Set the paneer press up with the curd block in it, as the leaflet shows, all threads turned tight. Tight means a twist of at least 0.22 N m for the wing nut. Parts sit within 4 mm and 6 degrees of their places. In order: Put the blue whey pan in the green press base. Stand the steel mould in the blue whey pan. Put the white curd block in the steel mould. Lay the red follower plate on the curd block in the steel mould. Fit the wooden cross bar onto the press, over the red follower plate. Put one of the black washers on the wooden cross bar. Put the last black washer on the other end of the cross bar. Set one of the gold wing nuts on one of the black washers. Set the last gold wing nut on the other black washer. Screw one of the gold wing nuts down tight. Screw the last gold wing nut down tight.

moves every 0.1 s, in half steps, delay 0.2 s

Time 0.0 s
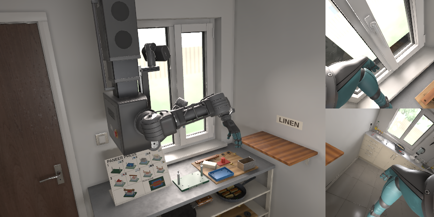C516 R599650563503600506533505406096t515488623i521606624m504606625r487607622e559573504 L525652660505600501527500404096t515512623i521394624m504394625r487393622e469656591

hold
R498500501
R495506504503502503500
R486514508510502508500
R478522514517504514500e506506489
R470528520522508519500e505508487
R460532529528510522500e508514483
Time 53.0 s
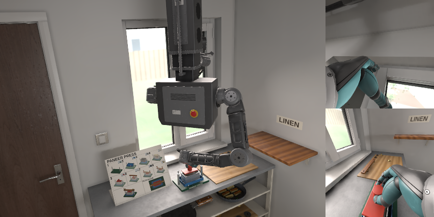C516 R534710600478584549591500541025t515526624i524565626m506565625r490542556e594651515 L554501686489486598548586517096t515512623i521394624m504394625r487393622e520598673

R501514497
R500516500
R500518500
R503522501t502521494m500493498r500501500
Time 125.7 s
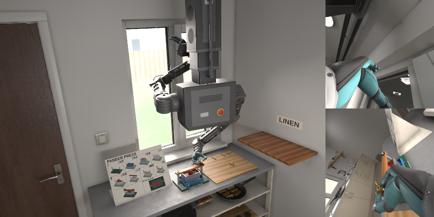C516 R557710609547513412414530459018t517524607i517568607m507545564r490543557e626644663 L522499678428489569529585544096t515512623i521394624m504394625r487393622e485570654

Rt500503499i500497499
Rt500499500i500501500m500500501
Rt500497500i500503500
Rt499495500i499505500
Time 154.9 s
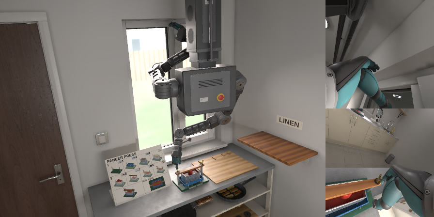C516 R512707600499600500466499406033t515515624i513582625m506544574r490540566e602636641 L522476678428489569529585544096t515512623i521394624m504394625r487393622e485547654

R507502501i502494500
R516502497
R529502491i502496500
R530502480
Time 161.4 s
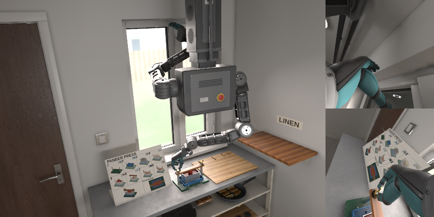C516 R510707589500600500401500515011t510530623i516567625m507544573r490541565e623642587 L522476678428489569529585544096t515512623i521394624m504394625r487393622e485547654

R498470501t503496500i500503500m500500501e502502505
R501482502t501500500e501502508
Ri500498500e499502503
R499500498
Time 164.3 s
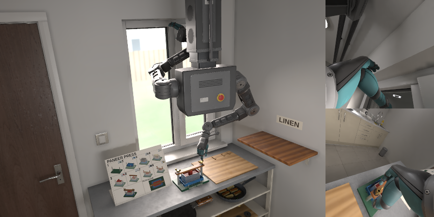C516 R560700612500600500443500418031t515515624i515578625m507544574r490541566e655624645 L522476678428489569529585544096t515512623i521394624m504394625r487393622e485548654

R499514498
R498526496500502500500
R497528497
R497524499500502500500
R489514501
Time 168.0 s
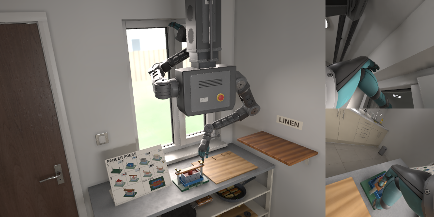C516 R563707615500600500442500419028t515515624i515573625m507544574r490541566e657623644 L522476678428489569529585544096t515512623i521394624m504394625r487393622e485548654

R466500489i500505501
R467500504i500506501
R473500517i499506500
R482500528i499506500
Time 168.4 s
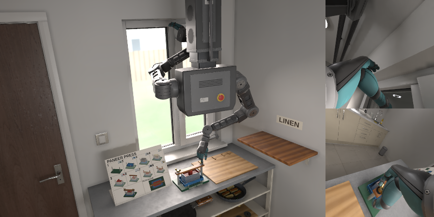C516 R558707611500600500442500418028t515515624i517573625m507544574r490541566e652626643 L522476678428489569529585544096t515512623i521394624m504394625r487393622e485548654

R492500535i498505500
R507500534i498502500
R518500529i498499500
R528502518i499496500
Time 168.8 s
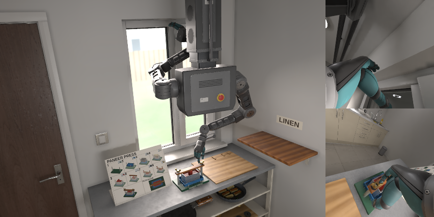C516 R554707616500600500442500418032t515516624i516582626m507544574r490541566e649627645 L522476678428489569529585544096t515512623i521394624m504394625r487393622e485548654

R534502507i500494500
R533500491i501493500
R528500480i502492500
R521502479i502492500
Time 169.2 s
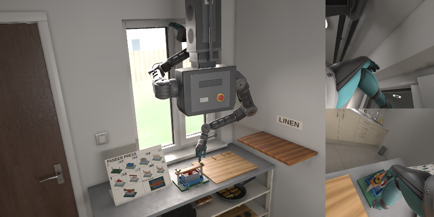C516 R558707620499600500442500418034t515515624i513585625m507544574r490541566e653624646 L522476678428489569529585544096t515512623i521394624m504394625r487393622e485548654

Ri502495500
R506502493
Ri502499500
R505502491i502501500
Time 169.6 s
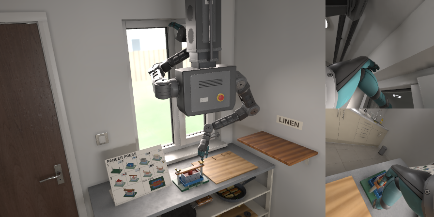C516 R562707618499600500442500419030t515515624i514576625m507544574r490541566e656623645 L522476678428489569529585544096t515512623i521394624m504394625r487393622e485548654

R505502482i502503500
R506502469i501504500
R499502463i501505500
R485502467i500506500
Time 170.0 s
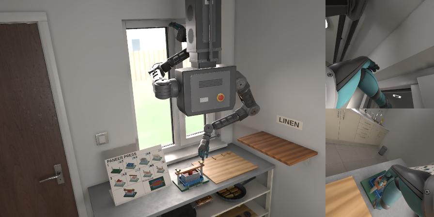C516 R563707617499600500442500419028t515515624i516573625m507544574r490541566e656623644 L522476678428489569529585544096t515512623i521394624m504394625r487393622e485548654

R472500478i500506500
R465500490i499506501
R466500507i499505501
R472500520
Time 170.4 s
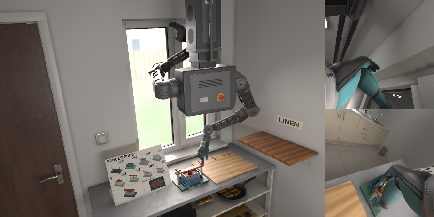C516 R560708611500600500442500418030t515515624i516577625m507544574r490541566e654626642 L522476678428489569529585544096t515512623i521394624m504394625r487393622e485548654

R482500528i498502500
R493500532
R507500534
R518502529i499498499
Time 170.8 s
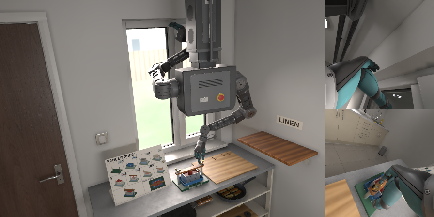C516 R555708613500600500443500418032t515516624i516581626m507544574r490541566e649628644 L522476678428489569529585544096t515512623i521394624m504394625r487393622e485548654

R526502519i499496499
R532500507i500494500
R535500495i501493500
R533500481i502492500
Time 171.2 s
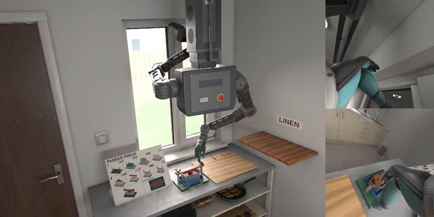C516 R557708619500600500442500418034t515515624i514584625m507544574r490541566e651625646 L522476678428489569529585544096t515512623i521394624m504394625r487393622e485548654

R527502468i503492500
R515502460i503494500
R501502460i503496500
R486502465
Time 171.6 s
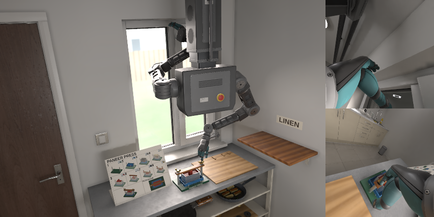C516 R562707618499600501442500419031t515515624i513579625m507544574r490541566e656623644 L522476678428489569529585544096t515512623i521394624m504394625r487393622e485548654

R473502475i500504501
R467502486i500506501
R470500501i499507501
R476500511i499507500
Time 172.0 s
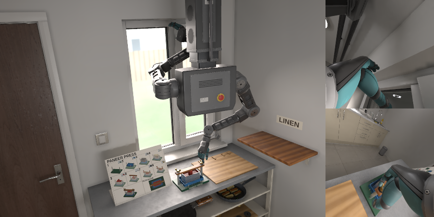C516 R561708612500600500442500418027t515515624i516571625m507544574r490541566e654626642 L522476678428489569529585544096t515512623i521394624m504394625r487393622e485548654

R484500503
R486500489i498505500
R491502484
R496502486i499500500
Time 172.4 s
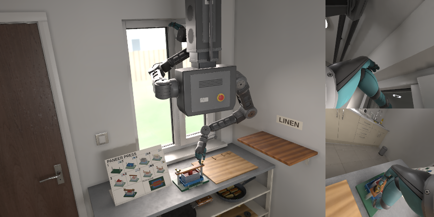C516 R556708612500600500442500418031t515516624i516578625m507544574r490541566e650628643 L522476678428489569529585544096t515512623i521394624m504394625r487393622e485548654

Ri500498500
hold
hold
hold
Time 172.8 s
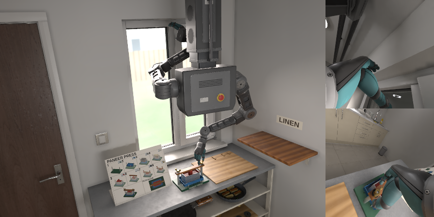C516 R554708609500600500442500418031t515515624i515580625m507544574r490541566e649629642 L522476678428489569529585544096t515512623i521394624m504394625r487393622e485548654

Rt500512500i501488500
hold
Rt499511500i500488500
R500502500t500496500
Rt502512497i502486496m500500499r500500499
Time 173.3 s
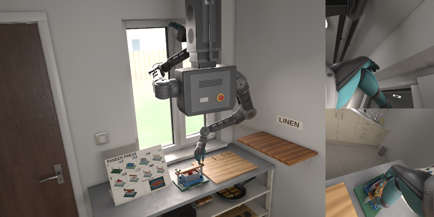C516 R554708609500600500442500418020t515522624i515570626m507544574r490541566e649629642 L522476678428489569529585544096t515512623i521394624m504394625r487393622e485548654

Rt504529490i505471488m500500497r500500497
Rt505538485i506467483
Ri505473486m500500497r500500497
Rt505526489i505477488m500500497r500500497
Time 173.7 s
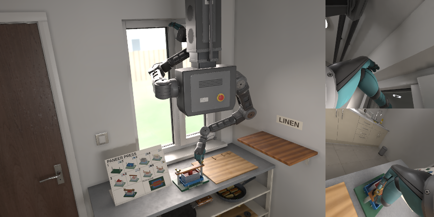C516 R554708609500600500442500418004t514532623i517558623m507544573r490541565e649629642 L522476678428489569529585544096t515512623i521394624m504394625r487393622e485548654

Rt504516494i503484493m500500497
Rt503509497i502491497m500500497r500500497
Rt502504499i500496499m500500497
Rt502500500i500501500m500500497r500501497
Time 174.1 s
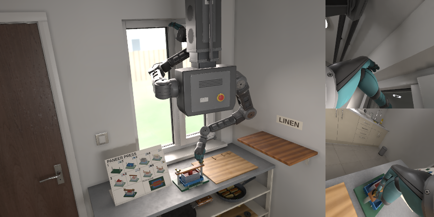C516 R554708609500600500442500418000t514538621i517553622m507544569r490541561e649629642 L522476678428489569529585544096t515512623i521394624m504394625r487393622e485548654

Rt501497501i499503501m500500497r500501497
R501504502500508500500t501495502i499505502m500500497r500501498
R501504502500524500500t501494502i499506502m500501499r500501500
R501504502500546500500t501493502i499507502m500500501r500500502
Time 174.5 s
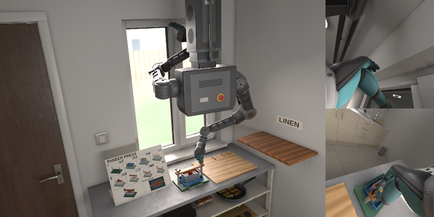C516 R554708609500600500442500418000t514537621i517553622m507544566r490541558e649629642 L522476678428489569529585544096t515512623i521394624m504394625r487393622e485548654

R501504502502570499500t502496502i499507502m499500503r500499503
R503504501502586499500t502496502m499499504r500499504
R502504499500590500500i499504501m500499504
R504504498500590500500t502495502m500500503r500500503
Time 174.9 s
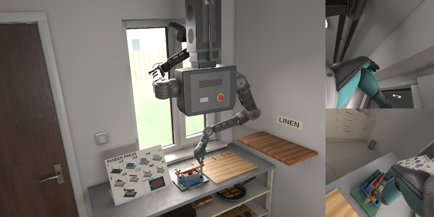C516 R554708609500600500419500441001t513536622i516558624m507544566r490542558e656629634 L522476678428489569529585544096t515512623i521394624m504394625r487393622e485548654

R503504497500590500500m500500503
R503504497502590499500r500499502
R501504497502590499500m500500502
R503504497502584499500r500500501
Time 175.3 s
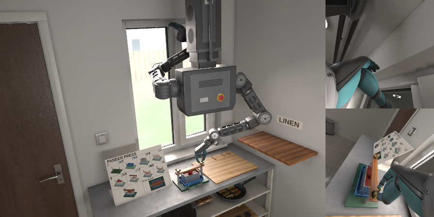C516 R553708609500600499400500503002t510535623i516561625m506544570r490541562e663629606 L522476678428489569529585544096t515512623i521394624m504394625r487393622e485548654

R505504496502572499500i499503501r500500501
R506506493502552499500m500500501
R506504493502526499500
hold
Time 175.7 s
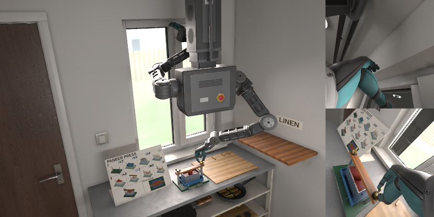C516 R553708610499600500415500553001t506536622i517560625m506543572r490540564e654625570 L522476678428489569529585544096t515512623i521394624m504394625r487393622e485548654

hold
R505504496499464498500
R505502496499432498500t510491502i498506500r500500501
R507490497499448498500t509485502i499512500m500500501
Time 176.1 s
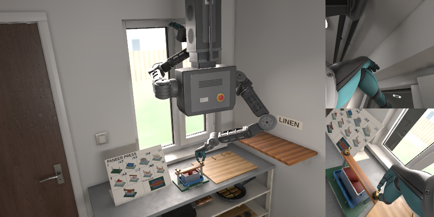C516 R553708610499600501425499566000t504537622i517561625m506543573r490540564e650623563 L522476678428489569529585544096t515512623i521394624m504394625r487393622e485548654

R506472493t506480502i499516501m500500502r500500502
R501450493498496501500t505483501i499513500
R499436498t503490500
R499432503t501496500i500502500
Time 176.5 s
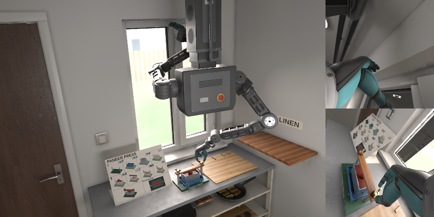C516 R554706610501600501408500538014t511527624i515569625m506543573r490540565e661627583 L522476678428489569529585544096t515512623i521394624m504394625r487393622e485548654

R500436500t500499500
R500448500
R500462500
R500480500
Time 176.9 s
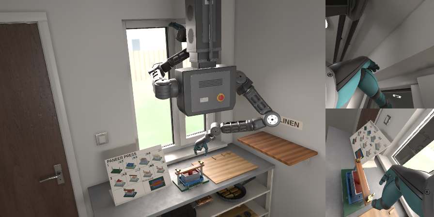C516 R554691609500600500407500537032t515514624i515579626m506543574r490540566e664624583 L522476678428489569529585544096t515512623i521394624m504394625r487393622e485548654

hold
hold
hold
hold
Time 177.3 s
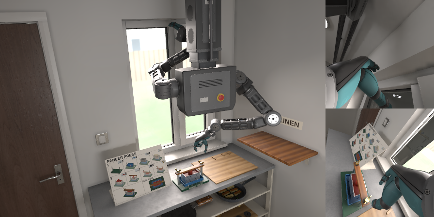C516 R554686609500600500407500537031t515515624i515578626m506543574r490540566e665623582 L522476678428489569529585544096t515512623i521394624m504394625r487393622e485548654

hold
hold
hold
hold
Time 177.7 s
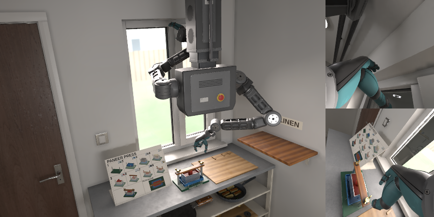C516 R554686609500600500407500537031t515515624i515578626m506543574r490540566e665623582 L522476678428489569529585544096t515512623i521394624m504394625r487393622e485548654

hold
hold
hold
hold
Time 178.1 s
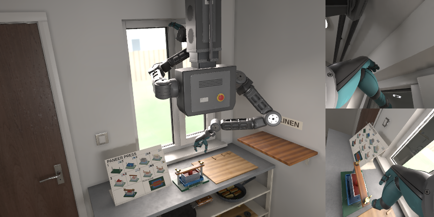C516 R554686609500600500407500537031t515515624i515578626m506543574r490540566e665623582 L522476678428489569529585544096t515512623i521394624m504394625r487393622e485548654

done
